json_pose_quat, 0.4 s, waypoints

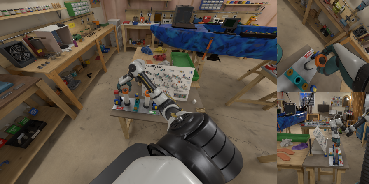R 482 -302 1045, 0 0 -100, 57 82 0, 43, tips 16 17 124, 23 75 125, 6 75 125, -10 43 56, -22 42 51. Base. Head -41 47. Camera 51 -57 1546, 51 -45 -73, -66 -75 0
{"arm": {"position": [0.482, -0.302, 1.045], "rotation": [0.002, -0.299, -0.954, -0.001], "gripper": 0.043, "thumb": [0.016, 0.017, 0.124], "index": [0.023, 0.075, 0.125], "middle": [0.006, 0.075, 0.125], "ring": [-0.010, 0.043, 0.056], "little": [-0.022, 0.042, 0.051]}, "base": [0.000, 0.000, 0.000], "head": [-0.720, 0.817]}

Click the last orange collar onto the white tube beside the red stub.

{"arm": {"position": [0.480, -0.302, 1.033], "rotation": [0.004, -0.299, -0.954, -0.001], "gripper": 0.028, "thumb": [0.019, 0.055, 0.112], "index": [0.021, 0.055, 0.121], "middle": [0.006, 0.057, 0.119], "ring": [-0.010, 0.043, 0.057], "little": [-0.021, 0.042, 0.051]}, "head": [-0.717, 0.818]}
